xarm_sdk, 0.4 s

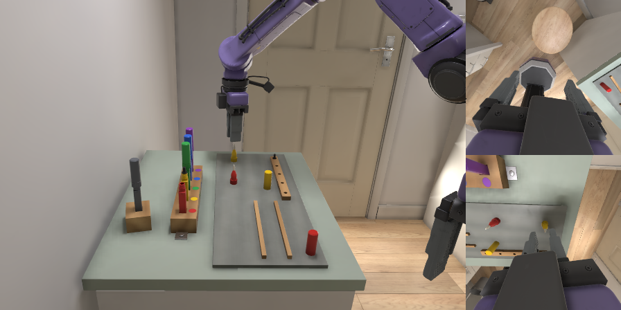R 306 -671 88, 0 1 -100, -36 -93 -1, 26. L 475 -7 165, 0 0 -100, 0 -100 0, 94. Camera 834 57 421, -54 -74 -40, -82 58 3
right.set_servo_cartesian([306.0, -670.6, 88.1, -179.4, 0.1, -21.3])
right.set_gripper_position(239)
left.set_servo_cartesian([474.6, -7.1, 165.0, -180.0, 0.0, 0.0])
left.set_gripper_position(850)

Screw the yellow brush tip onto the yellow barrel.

right.set_servo_cartesian([300.8, -673.3, 81.4, -180.1, 0.0, -19.4])
left.set_servo_cartesian([474.7, -6.8, 165.1, -180.0, 0.0, 0.0])
